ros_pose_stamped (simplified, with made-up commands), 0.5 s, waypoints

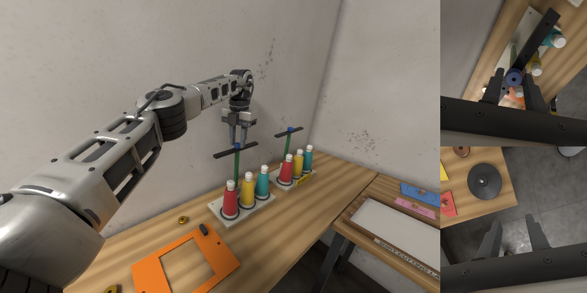R 446 -658 1011, 24 -10 -97, -41 -91 0, 38. L 601 318 1025, -1 -1 -100, -4 -100 1, 31. Base. Head 35 25. Camera 115 53 1266, 74 52 -42, 57 -82 0
right_pose: {position: {x: 0.4462, y: -0.6583, z: 1.0105}, orientation: {x: 0.970, y: -0.207, z: 0.129, w: 0.026}}
right_gripper: {position: 0.0376}
left_pose: {position: {x: 0.6012, y: 0.3178, z: 1.0248}, orientation: {x: 1.000, y: -0.018, z: -0.003, w: 0.003}}
left_gripper: {position: 0.0307}
base: {forward: 0.0000, left: 0.0000, turn_left: 0.000}
head: {pan: 0.612, tilt: 0.435}

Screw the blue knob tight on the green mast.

right_pose: {position: {x: 0.4465, y: -0.6585, z: 1.0107}, orientation: {x: 0.969, y: -0.207, z: 0.129, w: 0.026}}
left_pose: {position: {x: 0.6011, y: 0.3174, z: 1.0243}, orientation: {x: 0.917, y: -0.398, z: -0.004, w: 0.001}}
left_gripper: {position: 0.0197}
